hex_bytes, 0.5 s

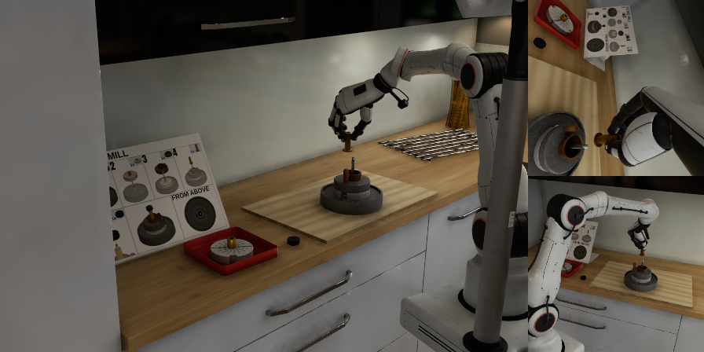R 267 539 1996, -2 89 46, -100 -1 -2, 9, tips 22 53 176, 30 83 178, 5 83 178, -18 78 173, -40 80 155. Base. Camera 783, 0 32 95, 100 0 0

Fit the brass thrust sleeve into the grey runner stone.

81774981F817817823FFF7EC801807800800800800800800800800800800800800800800800
